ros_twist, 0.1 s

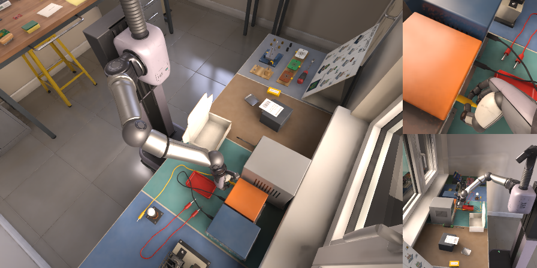R 601 -189 45, 45 55 -70, -13 -74 -66, 1, tips 12 29 91, 15 46 92, 5 37 53, -8 36 47. Base. Camera 705 -504 1003, -32 40 -86, 83 56 -4

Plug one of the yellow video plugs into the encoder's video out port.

twist: {linear: {x: -0.005, y: -0.001, z: 0.001}, angular: {x: 0.08, y: -0.05, z: 0.10}}
gripper: {position: 0.000}
thumb: {thumb_x: 0.000, thumb_y: 0.000, thumb_z: 0.000}
index: {index_x: 0.000, index_y: 0.000, index_z: 0.000}
middle: {middle_x: 0.000, middle_y: 0.000, middle_z: 0.000}
ring: {ring_x: 0.000, ring_y: 0.000, ring_z: 0.000}
cmd_vel: {linear: {x: 0.000, y: 0.000}, angular: {z: 0.00}}
